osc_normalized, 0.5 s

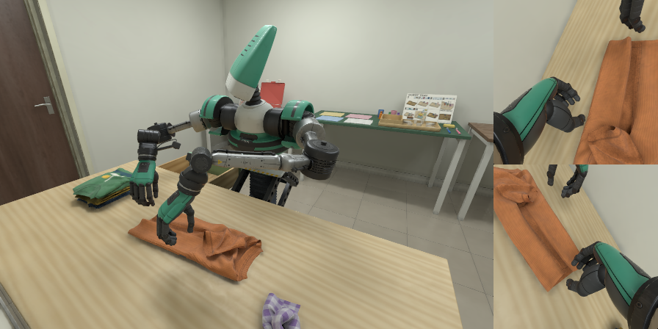R 533 -145 866, -8 -3 -100, 85 53 -9, 30, tips 15 24 124, 21 70 126, 4 70 125, -12 70 121, -28 72 109. L 616 90 877, -14 10 -98, -78 60 17, 30, tips 15 -24 124, 21 -69 125, 4 -69 125, -13 -70 122, -28 -72 110. Base. Camera 948 515 1286, -78 -50 -38, -53 84 -1

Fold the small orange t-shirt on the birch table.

[-0.107, -0.020, -0.011, 0.070, -0.092, 0.523, 0.36, 0.000, 0.000, 0.000, 0.000, 0.000, 0.000, 0.000, 0.000, 0.000, 0.000, 0.000, 0.000, 0.000, 0.000, 0.000, 0.022, -0.337, 0.020, -0.056, -0.039, -0.351, 0.37, 0.000, 0.000, 0.000, 0.000, 0.000, 0.000, 0.000, 0.000, 0.000, 0.000, 0.000, 0.000, 0.000, 0.000, 0.000, 0.000, 0.000, 0.000]
